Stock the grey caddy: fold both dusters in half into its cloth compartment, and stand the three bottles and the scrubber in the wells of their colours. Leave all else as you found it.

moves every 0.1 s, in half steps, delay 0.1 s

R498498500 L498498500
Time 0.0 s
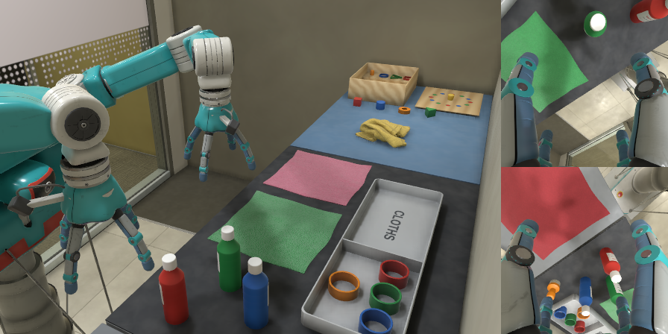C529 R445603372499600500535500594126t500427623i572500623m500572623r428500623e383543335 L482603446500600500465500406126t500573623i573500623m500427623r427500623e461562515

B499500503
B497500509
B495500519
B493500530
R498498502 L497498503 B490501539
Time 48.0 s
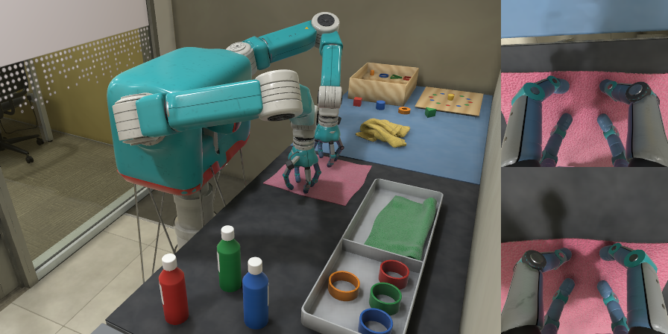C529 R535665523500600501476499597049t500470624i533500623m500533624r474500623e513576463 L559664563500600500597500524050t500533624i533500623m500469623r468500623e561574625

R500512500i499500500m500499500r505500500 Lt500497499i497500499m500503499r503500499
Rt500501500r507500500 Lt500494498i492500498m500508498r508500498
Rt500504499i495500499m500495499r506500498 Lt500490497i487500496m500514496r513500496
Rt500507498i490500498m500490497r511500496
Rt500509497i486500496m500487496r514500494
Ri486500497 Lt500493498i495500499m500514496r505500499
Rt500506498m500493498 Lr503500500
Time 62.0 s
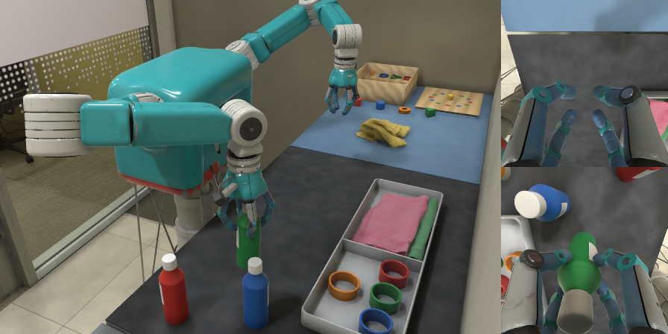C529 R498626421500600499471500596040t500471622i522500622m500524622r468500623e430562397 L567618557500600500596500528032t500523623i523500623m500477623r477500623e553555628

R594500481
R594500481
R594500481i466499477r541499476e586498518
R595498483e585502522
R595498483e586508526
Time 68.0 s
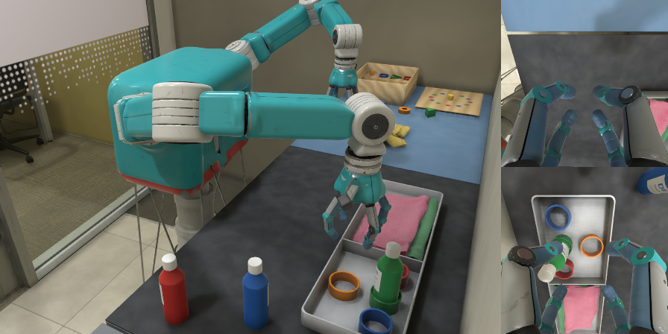C529 R542620406500600499471501596070t500459623i541500623m500542623r458500623e470562404 L567618557500600500596500528032t500523623i523500623m500477623r477500623e553555628

R397502496e402492473
R397502498e403498479
R399500496
R399500496
R399502496
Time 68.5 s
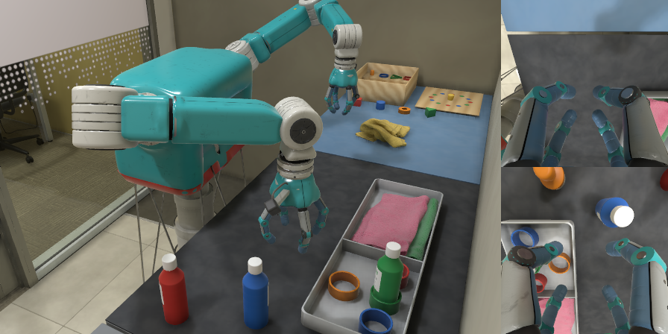C529 R514620405500600500471500596070t500459623i541500623m500542623r458500623e442560397 L567618557500600500596500528032t500523623i523500623m500477623r477500623e553555628

R399502498
R399502496
R397502496
R397502496
R399502496
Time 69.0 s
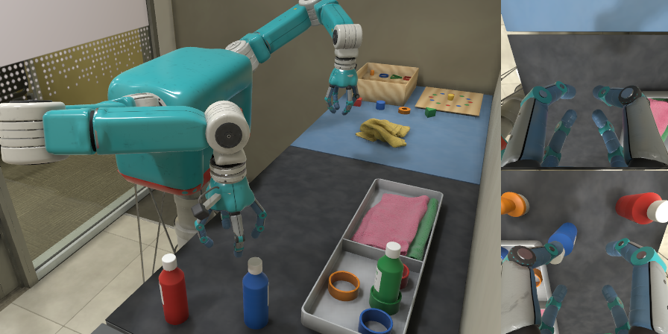C529 R486621404500600500471500596070t500459623i541500623m500542623r458500623e414566398 L567618557500600500596500528032t500523623i523500623m500477623r477500623e553555628

R403502497e404540536
R407502496
R428502498502500500500
R451500499
R475500499
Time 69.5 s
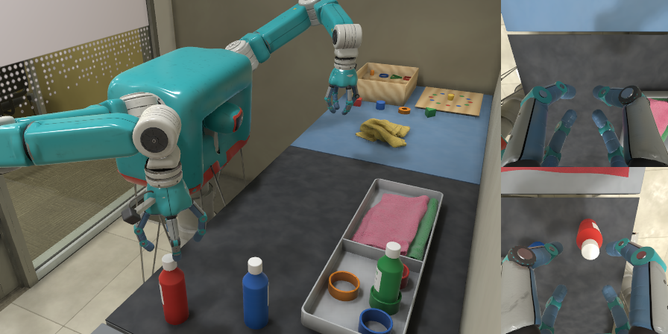C529 R461622403501600500471500596070t500459623i541500623m500542623r458500623e389576409 L567618557500600500596500528032t500523623i523500623m500477623r477500623e553555628

hold
hold
hold
hold
R500512500t500501500i498500500m500499500r502500500
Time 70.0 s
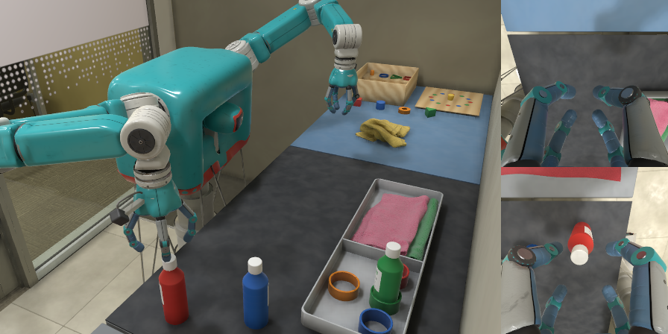C529 R458622403500600500471500596070t500459623i541500623m500542623r458500623e387577411 L567618557500600500596500528032t500523623i523500623m500477623r477500623e553555628

R500526498t500508499i488500499m500488499r512500498
R500546498t500503500i498500500m500497500r503500500
R500562498498502500500t500509499i487500498m500487498r513500498e500502500
R502568498t500498501i504500501m500503501r496500501e503500497
R502564498t500502501i498500501m500498501r502500501e507498494
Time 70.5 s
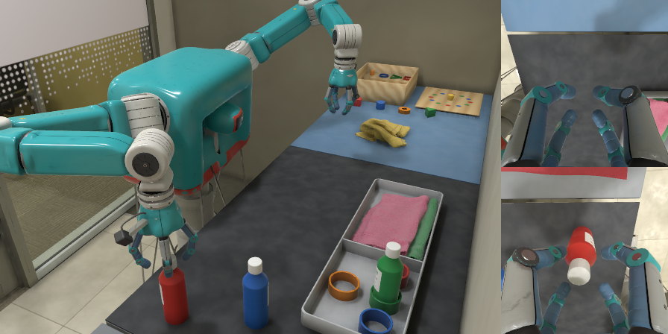C529 R459634402500600500472500596054t500466622i532500622m500533622r468500622e387577411 L567618557500600500596500528032t500523623i523500623m500477623r477500623e553555628

R500550498t500504501i497500501m500497501r503500501
R500534498t500505500i495500500m500495500r505500500
R498518500t500506500i495500500m500495500r501500500
Rt500506500i495500500m500495500
Rt500506500i495500500m500495500
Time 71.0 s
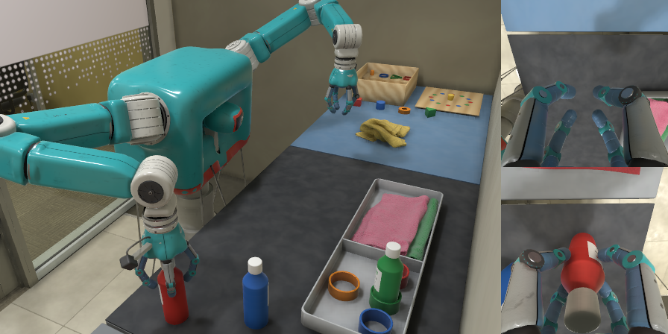C529 R459644402500600500472500596046t500470624i529500623m500530623r468500623e388576409 L567618557500600500596500528032t500523623i523500623m500477623r477500623e553555628

Rt500500499i495500500m500499500
Ri495500500
Rt500513495i485500494m500483494r517500495
Rt500525490i472500485m500469485r532500486
Rt500532483i463500474m500460474r541500475
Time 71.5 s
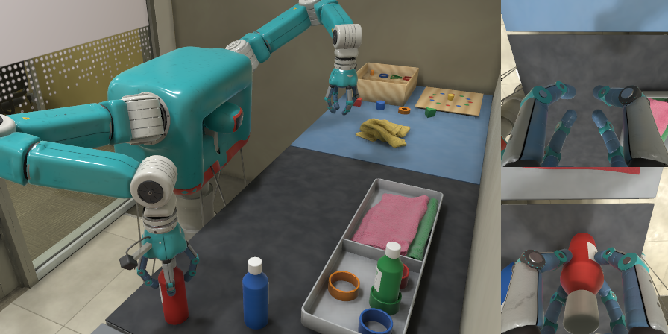C529 R459644402500600500472500596042t500472623i524500623m500528623r469500623e388576410 L567618557500600500596500528032t500523623i523500623m500477623r477500623e553555628

hold
Rr539500476
R500494500t500529484i464500476
R500482500
R500464500
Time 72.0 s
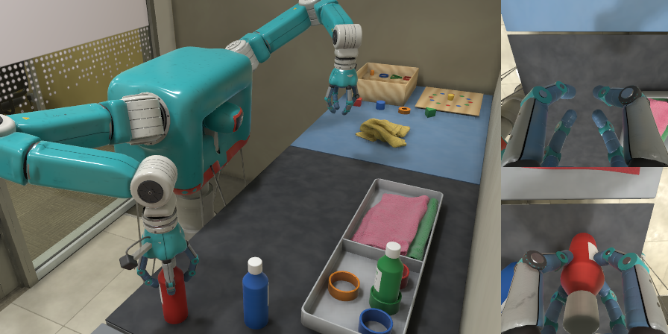C529 R459643402500600500472500596040t500473623i524500622m500527623r470500623e388576410 L567618557500600500596500528032t500523623i523500623m500477623r477500623e553555628

R503440503
R510422508e505502497
R531434518e529492481
R554456531e552482466
R577478542
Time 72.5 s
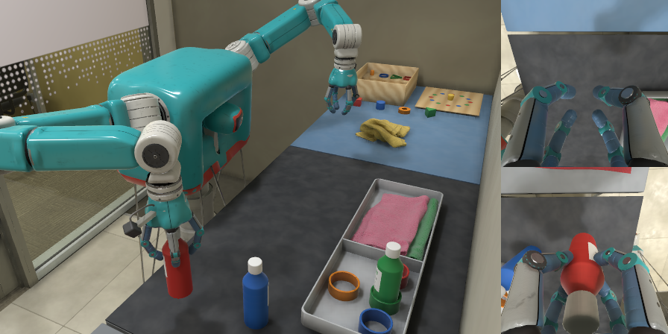C529 R464628405500600499472501596040t500473623i524500622m500527623r470500623e390576408 L567618557500600500596500528032t500523623i523500623m500477623r477500623e553555628

R589492550
R592498553
R592500553
R592500553
R591498551
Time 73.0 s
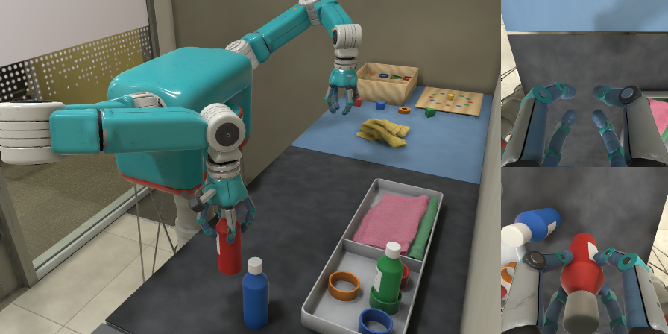C529 R488627418499600499472500596040t500473623i524500622m500527623r470500623e417565398 L567618557500600500596500528032t500523623i523500623m500477623r477500623e553555628

R592498553e615468503
R592498553
R591498551
R592500547
R595498532
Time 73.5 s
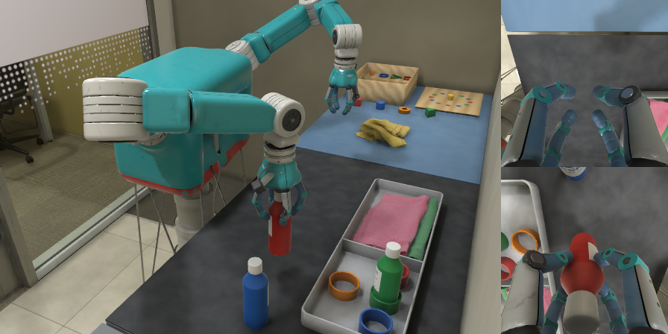C529 R514627432499600499472500596040t500473623i524500622m500527623r470500623e449558399 L567618557500600500596500528032t500523623i523500623m500477623r477500623e553555628

R595498514
R597498495e579506532
R600498480e575512532
R601498473e573518535
R601500473e575524541
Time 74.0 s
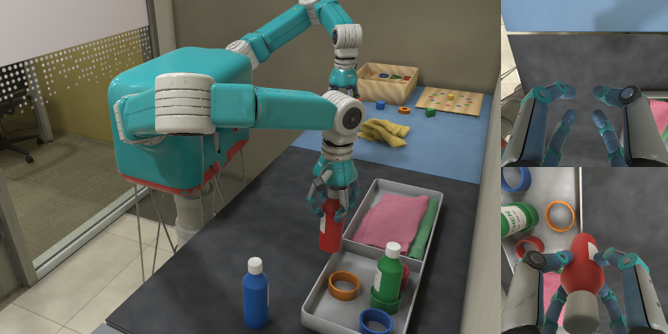C529 R542627432499600500472500596040t500473623i524500622m500527623r470500623e473559407 L567618557500600500596500528032t500523623i523500623m500477623r477500623e553555628

R599500474
R597502474m499461475
R583508475m499461475
R565514481m499461475
R544514486m499461474
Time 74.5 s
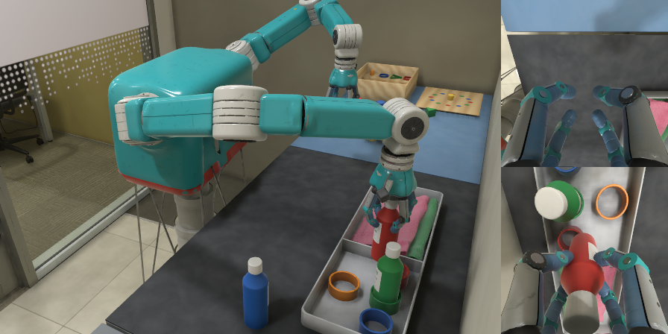C529 R568630426499600500472500596040t500473623i524500622m500527623r470500623e494569421 L567618557500600500596500528032t500523623i523500623m500477623r477500623e553555628

R523512493m499461474
R507506496m498461475
Rm498461475
Rm498461475
Rm498461475
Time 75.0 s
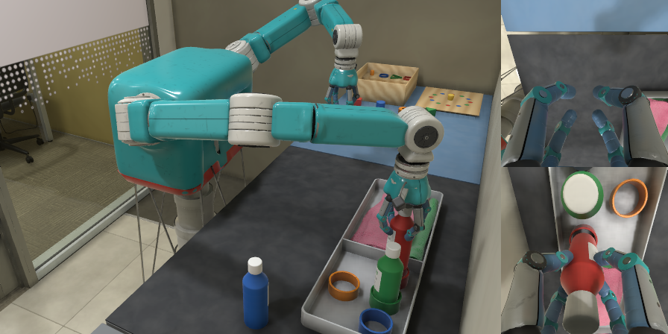C529 R573633424500600500472500596040t500473623i524500622m500527623r470500623e500574427 L567618557500600500596500528032t500523623i523500623m500477623r477500623e553555628

Rm498461475
R498500498m498461475
R498504498m498461475
R498508498m498461475
R498508500m498461475
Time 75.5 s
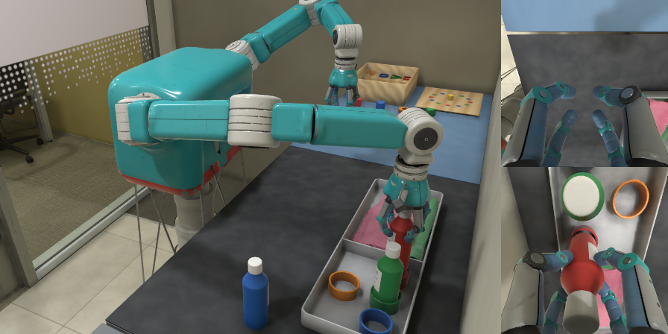C529 R573634424500600500472500596040t500473623i524500622m500527623r470500623e500574426 L567618557500600500596500528032t500523623i523500623m500477623r477500623e553555628

R498508502m498461475
R497508503m498461475
R496508501m498461475
R498506500m498461475
R498508500m498461475
